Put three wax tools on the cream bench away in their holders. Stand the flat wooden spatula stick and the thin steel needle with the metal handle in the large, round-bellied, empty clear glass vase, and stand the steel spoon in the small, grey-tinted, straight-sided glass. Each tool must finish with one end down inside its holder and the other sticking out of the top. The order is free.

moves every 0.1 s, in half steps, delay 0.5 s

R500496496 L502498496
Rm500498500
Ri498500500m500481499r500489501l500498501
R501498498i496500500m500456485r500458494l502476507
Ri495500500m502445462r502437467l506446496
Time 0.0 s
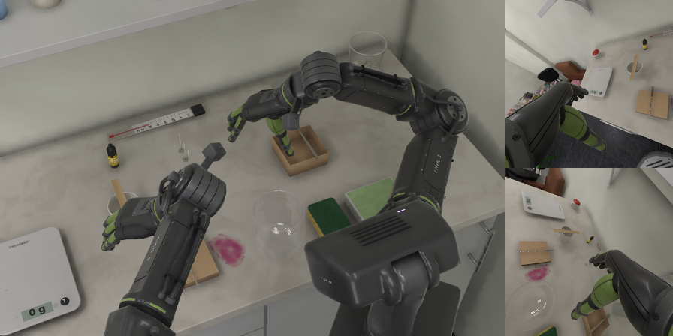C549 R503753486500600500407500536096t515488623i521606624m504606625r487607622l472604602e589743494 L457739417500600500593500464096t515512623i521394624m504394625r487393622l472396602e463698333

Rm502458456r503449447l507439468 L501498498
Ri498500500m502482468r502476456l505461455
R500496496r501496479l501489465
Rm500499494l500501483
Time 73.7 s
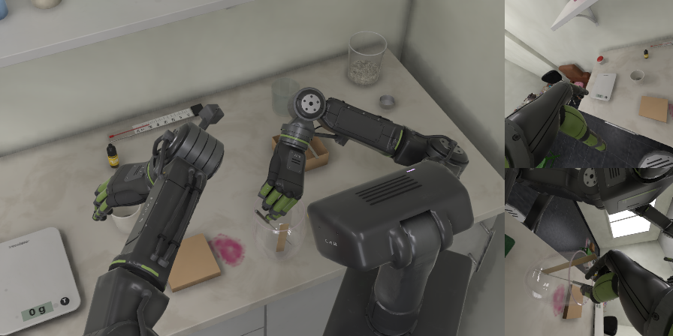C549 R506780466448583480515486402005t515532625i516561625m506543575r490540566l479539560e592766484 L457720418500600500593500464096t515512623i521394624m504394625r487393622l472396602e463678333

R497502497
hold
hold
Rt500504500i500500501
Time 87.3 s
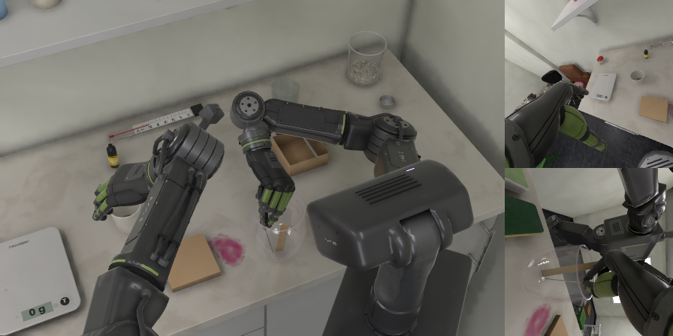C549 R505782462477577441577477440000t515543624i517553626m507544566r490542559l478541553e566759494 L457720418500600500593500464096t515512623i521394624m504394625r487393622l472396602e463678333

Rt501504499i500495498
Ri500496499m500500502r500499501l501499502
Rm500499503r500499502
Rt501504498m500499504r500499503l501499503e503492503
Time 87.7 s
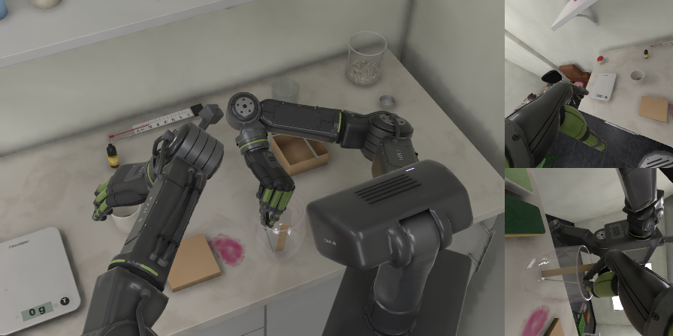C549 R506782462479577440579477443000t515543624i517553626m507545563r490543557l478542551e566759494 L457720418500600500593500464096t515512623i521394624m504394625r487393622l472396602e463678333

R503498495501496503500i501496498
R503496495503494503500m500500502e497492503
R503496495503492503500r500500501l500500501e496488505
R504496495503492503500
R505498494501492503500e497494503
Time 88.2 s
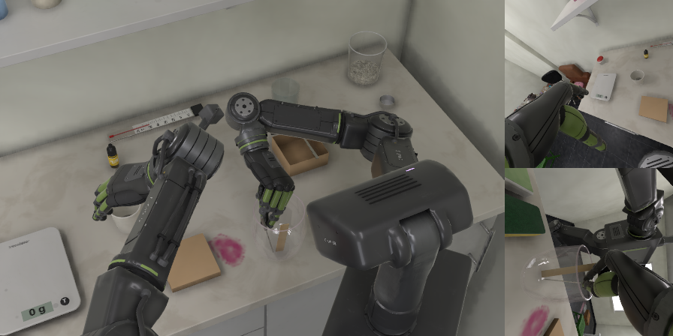C549 R506782462479577440579477443000t515542624i517554626m507544565r490542558l478541553e566759494 L457720418500600500593500464096t515512623i521394624m504394625r487393622l472396602e463678333

R503498493501492503500e494488504
R503498495503492503500t500504499e494488504
R503498495503490503500
R504498495503490503500r500499500e494490504
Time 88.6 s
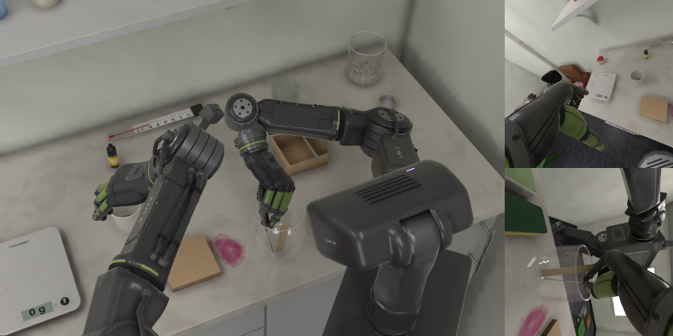C549 R506782461480578440582480447000t515542624i517553625m506544568r490542560l478540554e565756495 L457720418500600500593500464096t515512623i521394624m504394625r487393622l472396602e463678333

R503496495501492503500
Ri500497499
hold
R503498499t500503498
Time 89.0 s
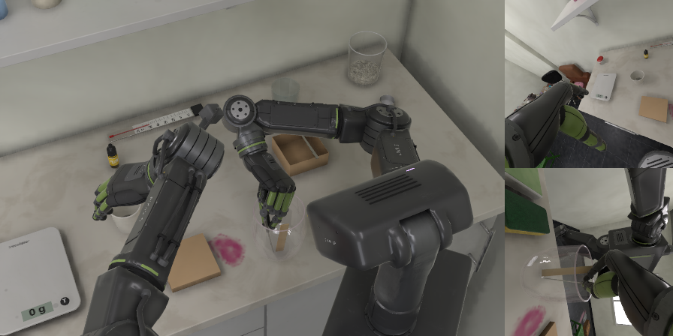C549 R506782461482578440586483451000t515542624i517553625m506544568r490542560l478540555e565754496 L457719418500600500593500464096t515512623i521394624m504394625r487393622l472396602e463678333

R504498500
hold
R502498501502500501500t501503499i501497499e501492503
hold
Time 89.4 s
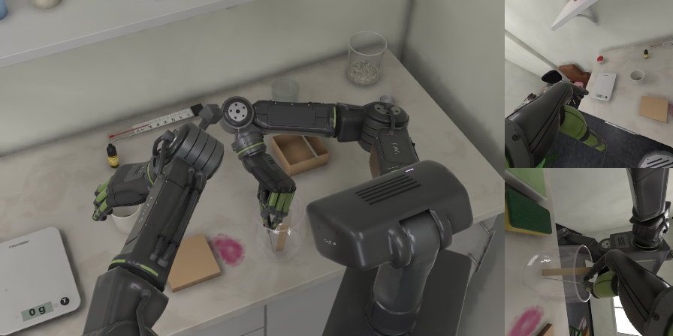C549 R507782460484578440588484455000t515542624i517554625m506544568r490541560l478540555e564753496 L457720418500600500593500464096t515512623i521394624m504394625r487393622l472396602e463678333

hold
hold
R503496499
R505492503502502501500
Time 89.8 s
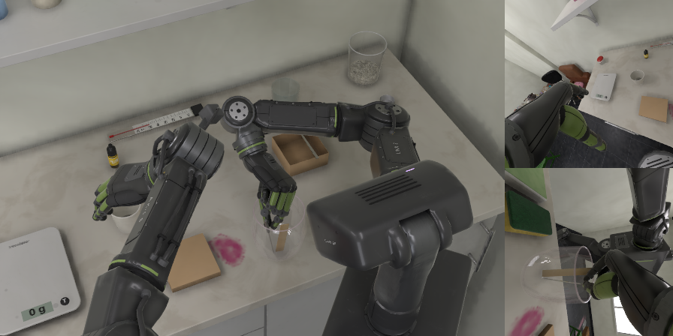C549 R507782461484578440588484455000t514542623i517554625m507544568r490541560l478540555e564752496 L457720418500600500593500464096t515512623i521394624m504394625r487393622l472396602e463678333

R508490506502504501500
R510488507502506501500
R509484509504506502500
R509480509503508503500
R510476511503508503500
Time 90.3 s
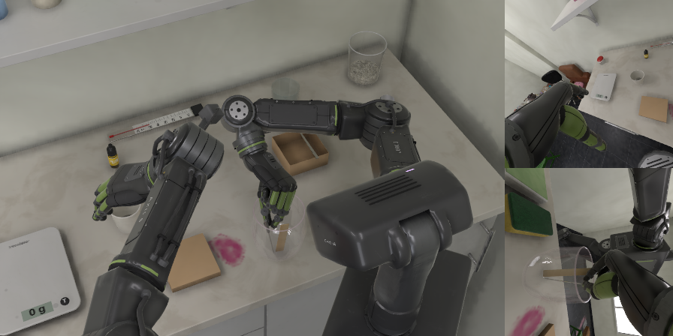C549 R507782461483578440588484455000t515542623i517553625m506544568r490541560l478540555e564752496 L457720418500600500593500464096t515512623i521394624m504394625r487393622l472396602e463678333

R510478511504508502500
R510478511504510502500
R508476510504510502500
R508476510505510504500
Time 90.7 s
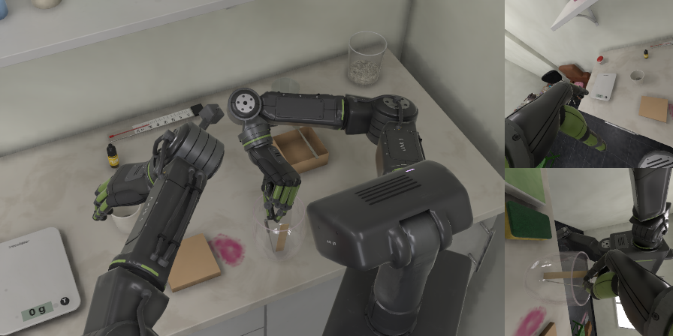C549 R509779464479579443586487450000t515542623i517553625m506544568r490541560l478540555e569748497 L457720418500600500593500464096t515512623i521394624m504394625r487393622l472396602e463678333

R508476510505512504500
R509474509504512502500
R507474508504512502500
R506478507504512502500
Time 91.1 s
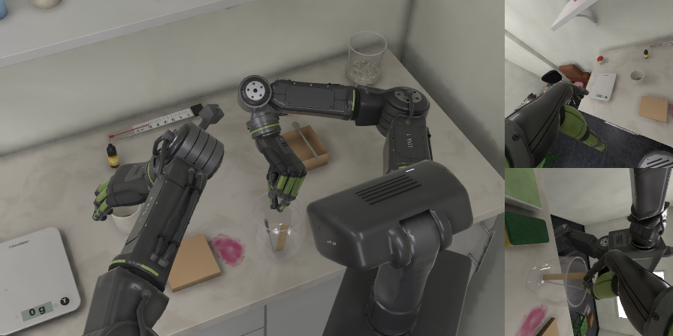C549 R511775467474580446583489445000t515542623i517553625m506544568r490541560l478540555e572744497 L457720418500600500593500464096t515512623i521394624m504394625r487393622l472396602e463678333

R506482505502510501500
R505486503502506501500
R503490499502504501500
hold
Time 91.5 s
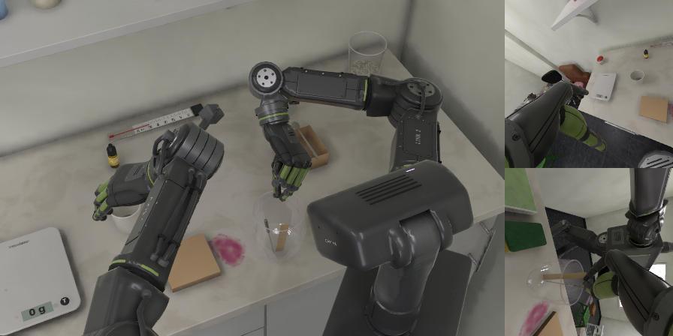C549 R512770470468581451578492438000t515542623i517553625m506544568r490541560l478540555e577739497 L457720418500600500593500464096t515512623i521394624m504394625r487393622l472396602e463678333

R501496498
hold
hold
R504498502502506501500
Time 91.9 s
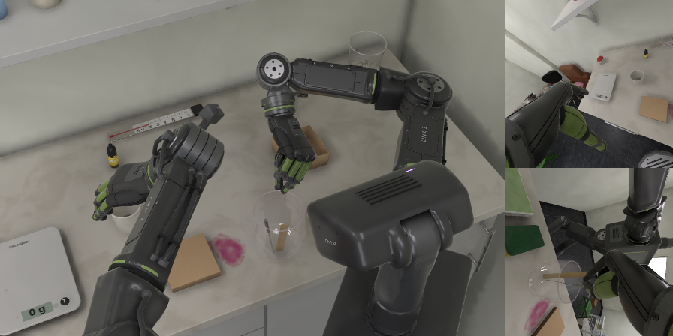C549 R513767471464582455573494432000t515542623i517553625m507544568r490541560l478540555e581735497 L457720418500600500593500464096t515512623i521394624m504394625r487393622l472396602e463678333

R506498507504510502500t500499500i500501500m500500502r500500501l501500501
R506498511504514502500t500492501i499507501m500500505r500499504l501499503
R506498516505518503500t500487501i498511501m500500506r500499505l500499504
R509498524507526503500i498510500l500499504
R510498527510530502500i499505500l500500502
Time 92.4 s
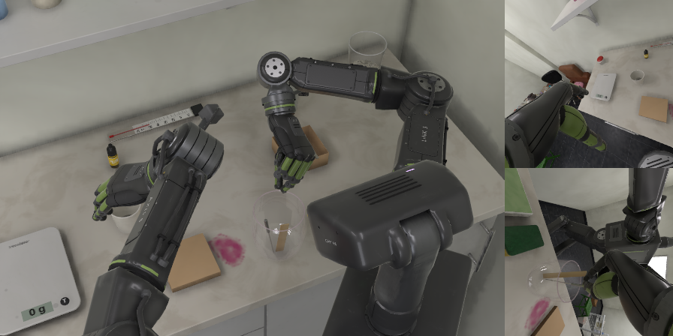C549 R512767472464582455573495432000t515542623i517553625m506544568r490541560l478540555e581735497 L457720418500600500593500464096t515512623i521394624m504394625r487393622l472396602e463678333

R510498527510530502500t500498500r500500501
R511498525510530502500
R508498526511530501500
R506498525511530501500t500501500
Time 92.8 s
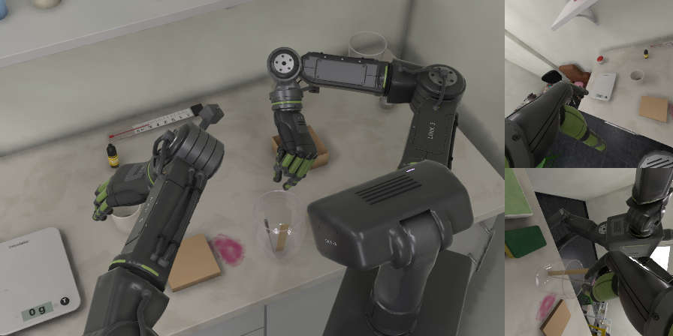C549 R513767475458583463564498423005t515533624i516561626m507544573r490540564l479539558e586729495 L457720418500600500593500464096t515512623i521394624m504394625r487393622l472396602e463678333

R508500526513530501500
R508500526513530500500
R509500524512530499500
R507502523512530499500
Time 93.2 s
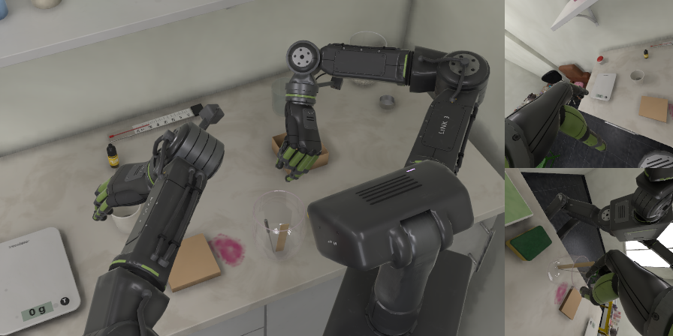C549 R515767483450584482542506410010t515529624i516564626m507544574r490540566l479539559e595715490 L457719417500600500593500464096t515512623i521394624m504394625r487393622l472396602e463678333

R507502523512530499500
R508500521512528497500
R506500520512528497500
R506502520511530496500
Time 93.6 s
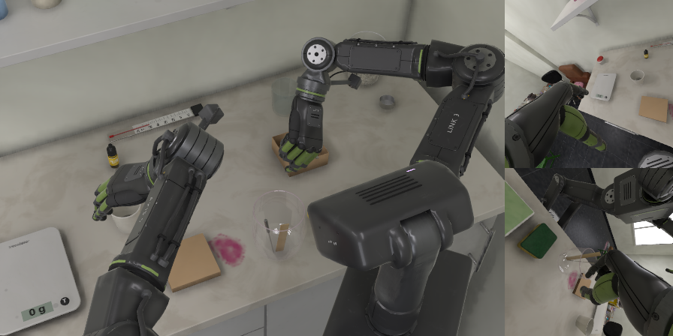C549 R516767489448585499524513404009t515530624i516564626m507544574r490540566l479539559e599710486 L457720418500600500593500464096t515512623i521394624m504394625r487393622l472396602e463678333

R508502521511530494500
R507504519511528494500
R505504518511528494500e497470488
R505506518512528492500
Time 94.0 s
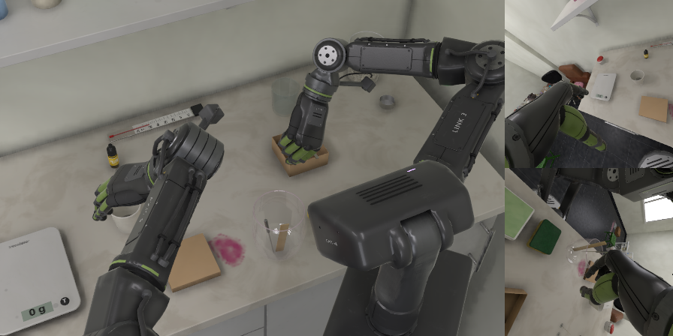C549 R518769496452585519500522403009t515530624i516564626m507544574r490540566l479539559e603704481 L457720418500600500593500464096t515512623i521394624m504394625r487393622l472396602e463678333

R505508518513528491500
R503510517512528492500
R503510517510528492500
R505512518511528490500
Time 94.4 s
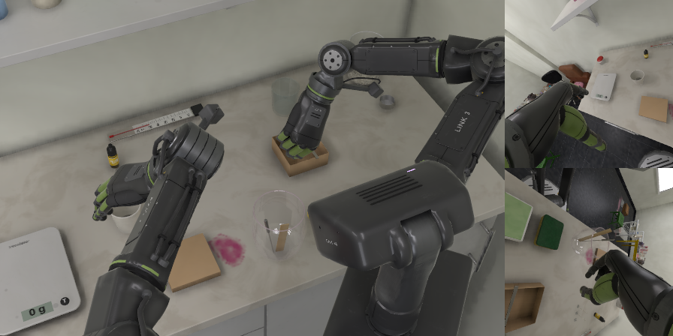C549 R519770502461585536480531407009t515530624i516564626m507544574r490540566l479539559e604698479 L457719418500600500593500464096t515512623i521394624m504394625r487393622l472396602e463678333

R504514515511528490500
R504514515511528490500e455460497
R506516516510528487500
R505520518510528487500
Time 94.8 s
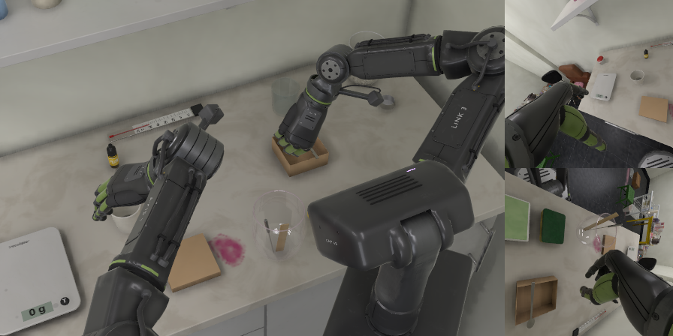C549 R520772506474584549466539415009t515530624i516564626m507544574r490540566l479539559e601694477 L457720417500600500593500464096t515512623i521394624m504394625r487393622l472396602e463678333

R502522519510528489500
R504522520508528488500
R506522520508528488500
R506524520508528488500e439494512
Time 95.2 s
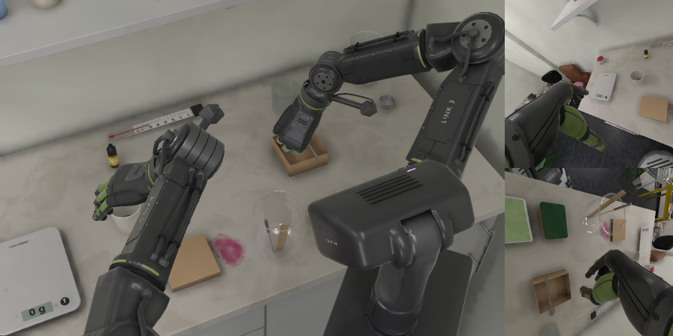C549 R522776512496580560451550429009t515530624i516564626m507544574r490540566l479539559e591684477 L457720418500600500593500464096t515512623i521394624m504394625r487393622l472396602e463678333

R504524520508528488500e450508518
R506526520509528486500e454518523
R508532521507528485500e457526526
R511534523506528487500e463532527
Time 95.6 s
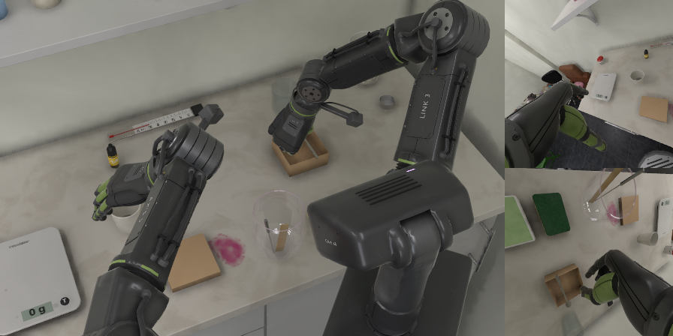C549 R523781516514577563444558441009t515530624i516564626m507544574r490540566l479539559e580679478 L457720418500600500593500464096t515512623i521394624m504394625r487393622l472396602e463678333

R511534523505524489500e465530523
R510530520504520491500
R507524514503516493500
R505516509503510497500
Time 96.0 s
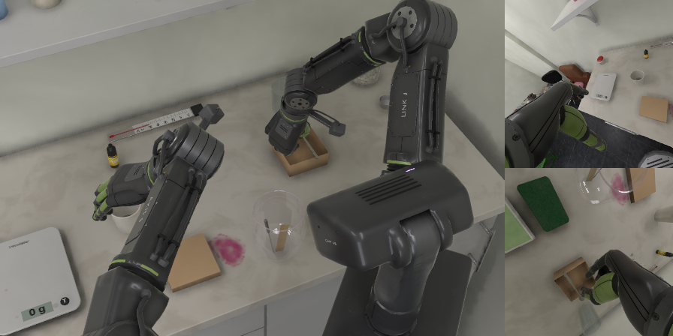C549 R525788522537570561439568459009t515530624i516564626m507544574r490540566l479539559e565681482 L457720417500600500593500464096t515512623i521394624m504394625r487393622l472396602e463678333

R505508503503504499500
R504502500
R503498499500500500500
hold
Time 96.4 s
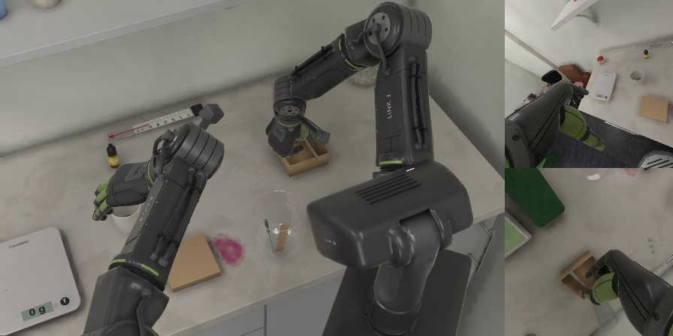C549 R527795526551565556439574471009t515530624i516564626m507544574r490540566l479539559e558687486 L457720418500600500593500464096t515512623i521394624m504394625r487393622l472396602e463678333

hold
R500498496
R502498496
R503500499
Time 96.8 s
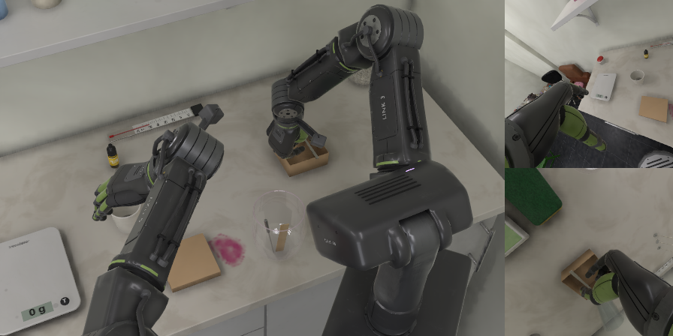C549 R528796527553564556439574473009t515530624i516564626m507544574r490540566l479539559e557688487 L457719417500600500593500464096t515512623i521394624m504394625r487393622l472396602e463678333

R506504501
R506506501
R505506503
R505506503
R505506503
R505506503
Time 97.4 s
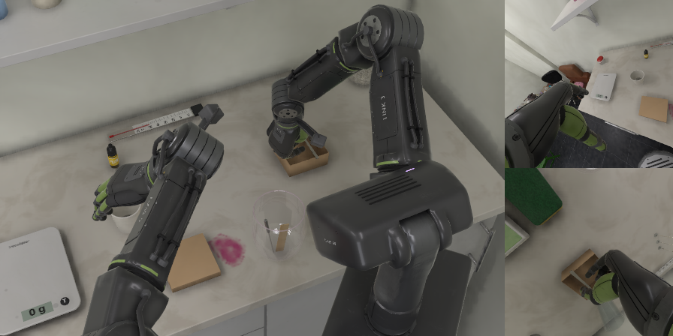C549 R528797528553564556439574473009t515530624i516564626m507544574r490540566l479539559e557689487 L457720417500600500593500464096t515512623i521394624m504394625r487393622l472396602e463678333

R504506502
R504506502
R504504502
R504502502
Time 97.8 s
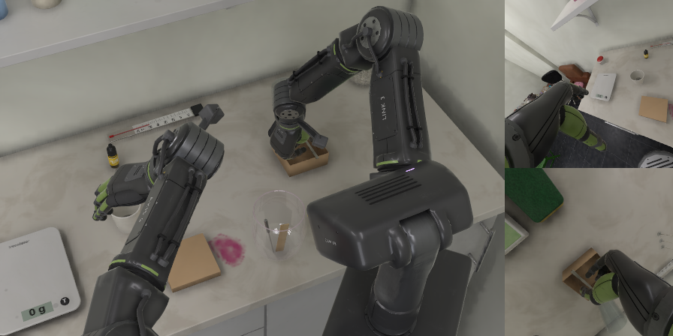C549 R529799529553564556439574473009t515530624i516564626m507544574r490540566l479539559e557690488 L457720418500600500593500464096t515512623i521394624m504394625r487393622l472396602e463678333

R503500499
hold
R502498496
hold
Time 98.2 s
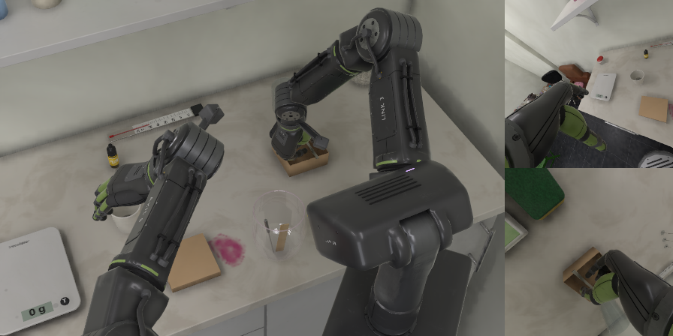C549 R530801530553564556439574473009t515530624i516564626m507544574r490540566l479539559e557692489 L457720418500600500593500464096t515512623i521394624m504394625r487393622l472396602e463678333

hold
Rt500505500i500494500
hold
Rt500505500i500493500
Rt500504500i501493500
Rt500504500i501493499
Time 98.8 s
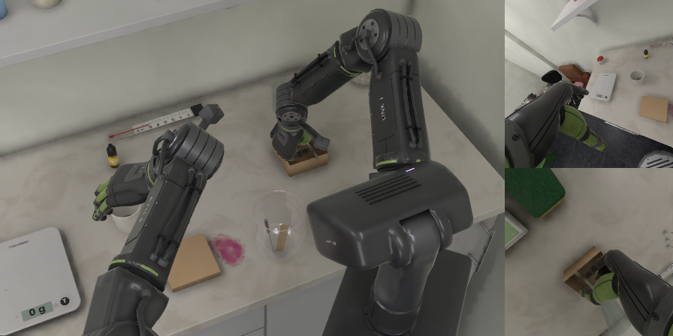C549 R530801530553564556439574473009t515530624i516564626m507544574r490540566l479539559e557692489 L457720418500600500593500464096t515512623i521394624m504394625r487393622l472396602e463678333

Rt500504500i501494499
Rt500505500
Rt500501499i500497499
Rt501505498i501493498m500500499r500500499l500500499
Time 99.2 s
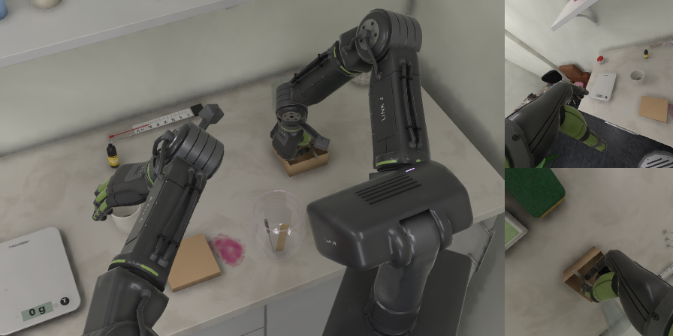C549 R530802530553564556439574473001t515535624i516558626m507544574r490540566l479539559e557692489 L457720418500600500593500464096t515512623i521394624m504394625r487393622l472396602e463678333

Rt501508496i502490496m500500497r500500497l500500497
Rt501509497l501500497
Rm500500497r500500497
Ri501492497m500500497r500500497l501501498
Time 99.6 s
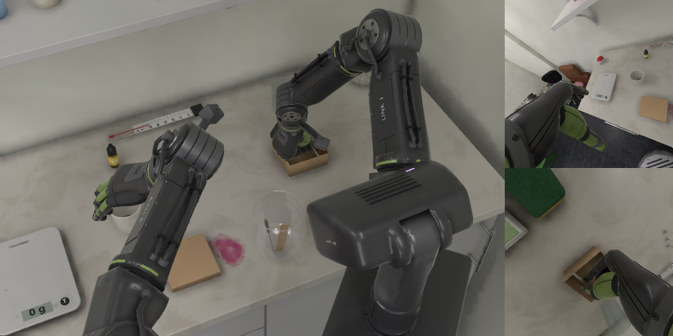C549 R530801530553564556439574473000t515538625i516553626m507544574r490540566l479539559e557692489 L457720418500600500593500464096t515512623i521394624m504394625r487393622l472396602e463678333

Rm500500497l500500498
Rm500500497r500500497l500500498
Rm500500497r500500497l500500498
hold
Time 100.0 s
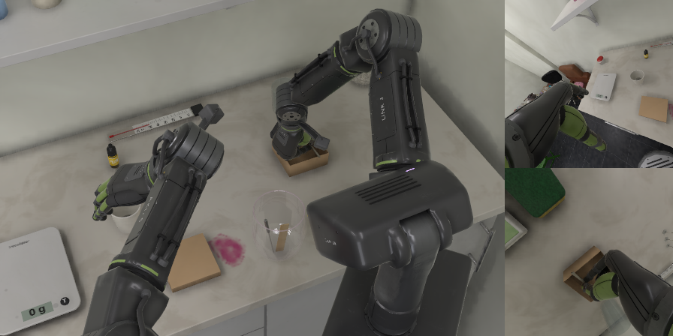C549 R530802530553564556439574473000t515538624i517551625m507544571r490540563l479539557e557692489 L457720418500600500593500464096t515512623i521394624m504394625r487393622l472396602e463678333

Rm500500497r499501498l500501498
hold
R502496496
R502488496499502502500m500501498r500501499l500501499
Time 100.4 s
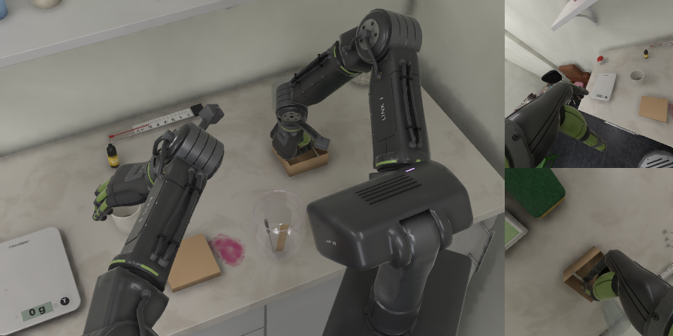C549 R530802530553564556439574473000t515539624i517551625m507544568r491540560l479540554e557692489 L457720418500600500593500464096t515512623i521394624m504394625r487393622l472396602e463678333

R503478495499504502500
R504468491498504504500
R505462489498506504500r500501499e519478487
R504460491499510506500e519480487
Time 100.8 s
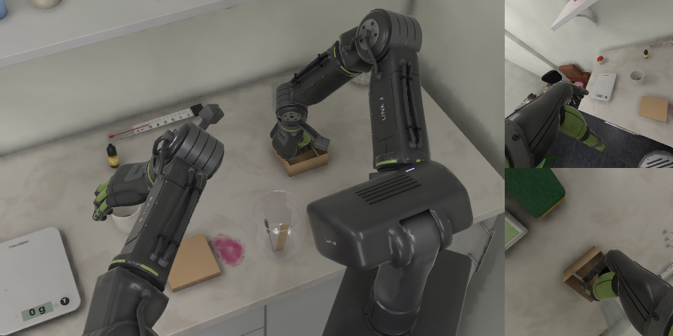C549 R530801530553564556439574473000t515539624i517551625m507544564r490541558l479541552e557692489 L457720418500600500593500464096t515512623i521394624m504394625r487393622l472396602e463678333

R501464494498512508500e522486490
R500470496497514507500
R502476496495518506500
R502480496495520506500
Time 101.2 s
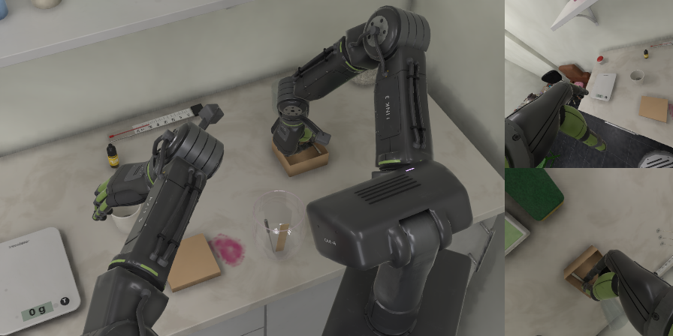C549 R531796529553566553436572474000t515539624i517551625m507545563r490541557l478542551e561688487 L457720418500600500593500464096t515512623i521394624m504394625r487393622l472396602e463678333

R502480496497520507500
R501480498496522509500
R503482497494524508500
R503486499492524507500
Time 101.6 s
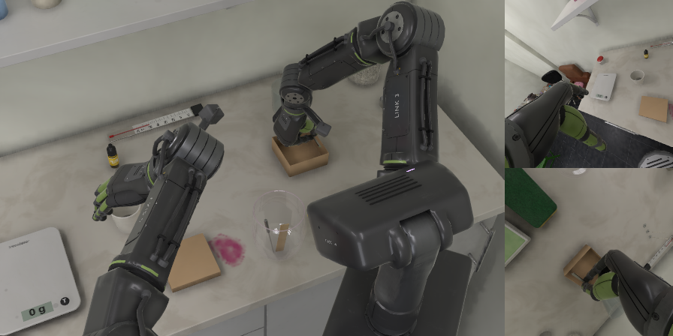C549 R531790528555570546430568479000t515539624i517551625m507545563r490542556l478542551e566686485 L457719417500600500593500464096t515512623i521394624m504394625r487393622l472396602e463678333

R502486501494524508500
R502486501494526508500e506502501
R503486499492528507500e506502501
R503486499492528507500e511504501
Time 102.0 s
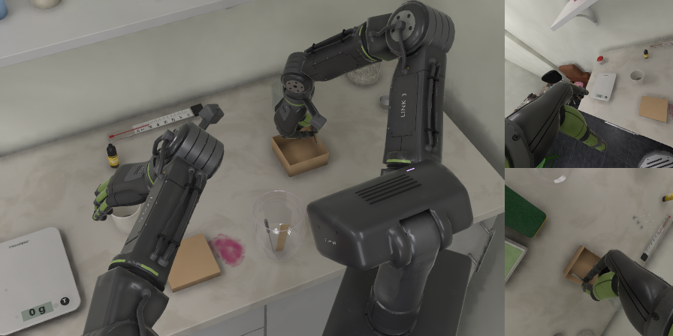C549 R531787527557575533423563489000t515539624i517551625m507545563r490542556l478542551e570686485 L457720418500600500593500464096t515512623i521394624m504394625r487393622l472396602e463678333

R504486500493528510500e513506501
R504488500493528510500
R504488500491530509500
R504488500491530509500
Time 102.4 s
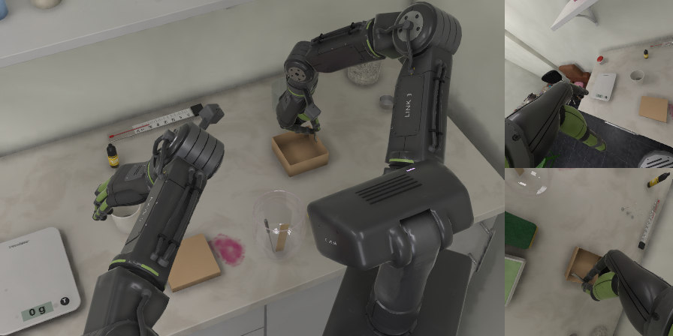C549 R531784527557580518419558501000t515539624i517551625m507545563r490542556l478542551e572686485 L457719418500600500593500464096t515512623i521394624m504394625r487393622l472396602e463678333

R502490501492530512500
R502490501492530512500
R504490500492530512500
R506490501494530513500e514502498
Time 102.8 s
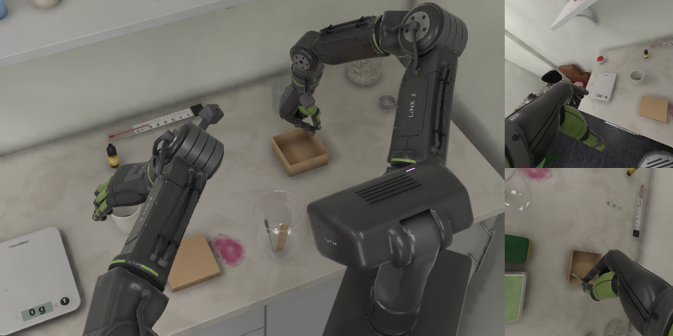C549 R532782527553585501416553516000t515539624i517551625m507545563r490542556l478542551e575687485 L457720417500600500593500464096t515512623i521394624m504394625r487393622l472396602e463678333

R504490500494528513500e513500495
R504490500494528513500e515502496
R504490500494528513500
R504488500496528514500e529508496
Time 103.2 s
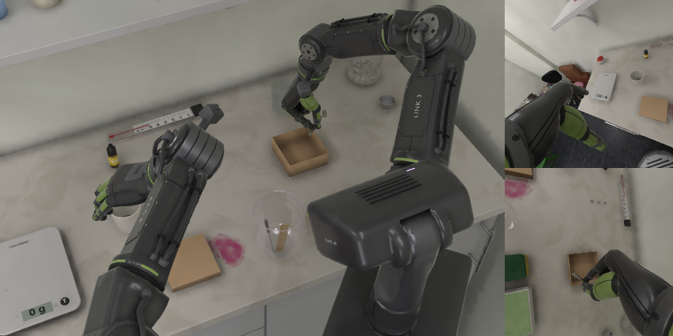C549 R532781527544588484417547532000t515539624i517551625m507545563r490542556l478542551e579688485 L457720418500600500593500464096t515512623i521394624m504394625r487393622l472396602e463678333

R505488498496526514500e535514496
R505488498496526514500
R507488499498526514500e530508492
R506486501497526516500e536510490
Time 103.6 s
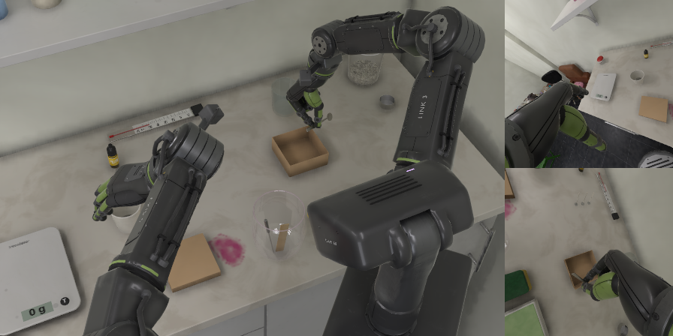C549 R532780527532591474421541545000t515539624i517551625m507545563r490542556l478542551e581688484 L457720417500600500593500464096t515512623i521394624m504394625r487393622l472396602e463678333

R505486503497524516500e533512491
R505486504499526517500e531512490
R504486506499526517500e532512488
R503484508500526520500e529510489
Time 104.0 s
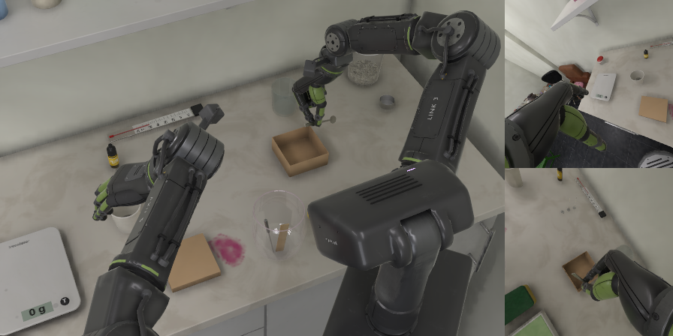C549 R532778528517592466428535559000t515539624i517551625m507545563r490542556l478542551e588689482 L457719418500600500593500464096t515512623i521394624m504394625r487393622l472396602e463678333

R500486509500526520500e529512489
R499486511501526521500e531516490
R500488513501526521500e529516489
R500486513501526521500e527516490
